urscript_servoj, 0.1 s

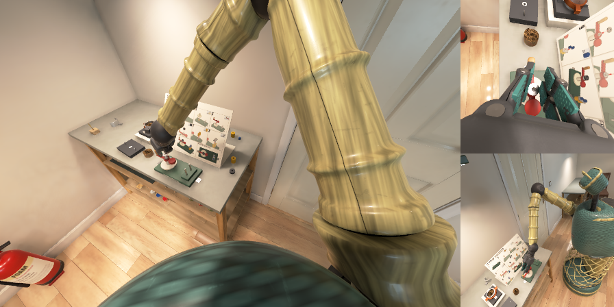R joints 133 -4 40 110 65 22 99, 719 200 121, 50 32 -80, 55 -84 1, 21. Torso joints 584. Base. Camera 130 -16 634, 69 -14 -71, -20 -98 0
servoj([2.3241, -0.0636, 0.7008, 1.9148, 1.1345, 0.3908, 1.7360])
rq_move(207)
set_torso([0.584])
set_base([0.000, 0.000, 0.0000])

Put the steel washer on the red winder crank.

servoj([2.3201, -0.0611, 0.7036, 1.9183, 1.1262, 0.3966, 1.7414])
rq_move(230)
set_base([0.000, 0.000, -0.0003])
